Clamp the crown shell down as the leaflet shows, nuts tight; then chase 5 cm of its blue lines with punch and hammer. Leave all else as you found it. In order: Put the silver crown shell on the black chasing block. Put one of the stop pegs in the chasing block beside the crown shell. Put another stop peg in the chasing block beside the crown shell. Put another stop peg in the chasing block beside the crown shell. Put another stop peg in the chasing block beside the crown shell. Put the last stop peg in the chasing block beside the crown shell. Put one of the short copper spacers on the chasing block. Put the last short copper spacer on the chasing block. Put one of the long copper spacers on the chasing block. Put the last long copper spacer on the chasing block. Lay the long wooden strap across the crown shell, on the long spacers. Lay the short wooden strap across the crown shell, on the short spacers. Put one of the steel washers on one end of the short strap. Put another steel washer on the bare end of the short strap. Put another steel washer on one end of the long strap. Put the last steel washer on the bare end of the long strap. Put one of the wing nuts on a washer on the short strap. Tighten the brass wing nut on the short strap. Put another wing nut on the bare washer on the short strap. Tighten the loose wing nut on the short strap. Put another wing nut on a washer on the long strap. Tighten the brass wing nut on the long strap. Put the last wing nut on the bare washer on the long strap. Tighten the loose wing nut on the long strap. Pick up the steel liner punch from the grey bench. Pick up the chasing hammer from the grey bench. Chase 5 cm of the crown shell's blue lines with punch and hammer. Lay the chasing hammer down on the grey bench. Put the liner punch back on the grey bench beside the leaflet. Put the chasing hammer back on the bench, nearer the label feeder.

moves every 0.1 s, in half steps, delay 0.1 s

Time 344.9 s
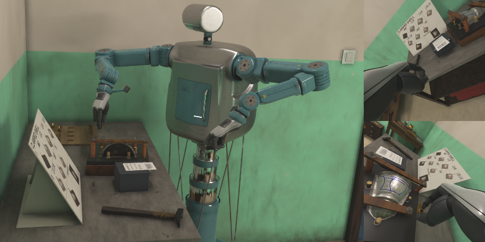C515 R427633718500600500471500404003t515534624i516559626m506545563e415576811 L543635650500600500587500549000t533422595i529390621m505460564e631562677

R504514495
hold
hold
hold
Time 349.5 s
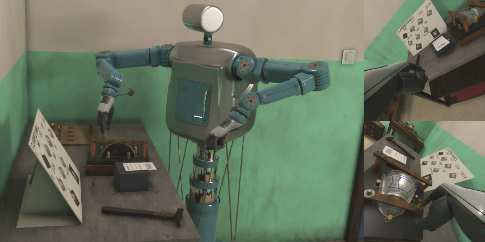C515 R431637722500600500471500404023t515521624i515573626m507544574e415579815 L543635650500600500587500549000t533422595i529390621m505460564e631562677

R504518514
R501514503
R500506500
hold
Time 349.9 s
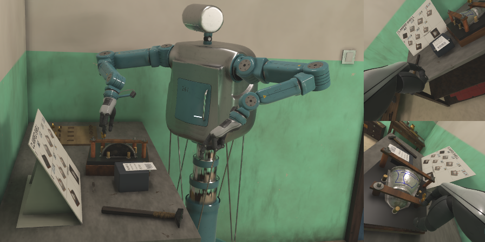C515 R432640726500600500471500404023t515521624i515573626m507544574e415580819 L543635650500600500587500549000t533422595i529390621m505460564e631562677

hold
R510500491500498500500
R519500481499494502500
R518500472499492502500
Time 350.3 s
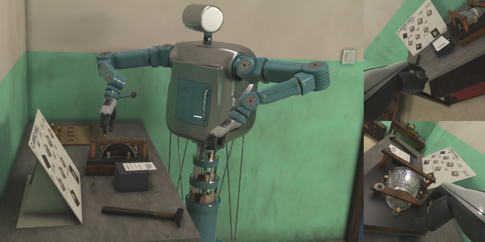C515 R433640725500600500472500404023t515521624i515573626m507544574e415581818 L543635650500600500587500549000t533422595i529390621m505460564e631562677

R508500471500494500500
R495498471500494500500
R485498471500492500500
R476500479500492500500e498488489
